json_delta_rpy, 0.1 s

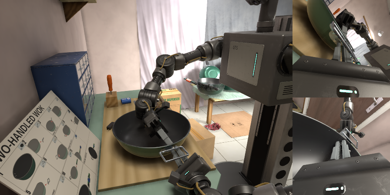R 540 215 85, -30 91 -29, 46 40 79, 8. L 528 244 73, 11 -99 8, -72 -2 69, 7. Base. Camera 699 729 475, -15 -92 -36, -98 18 -5

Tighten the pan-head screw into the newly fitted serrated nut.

{"right": {"position": {"x": -0.3, "y": -0.4, "z": 0.0}, "rotation": {"roll": -3.8, "pitch": 10.2, "yaw": -3.8}, "grip": 0.00}, "left": {"grip": 0.00}}
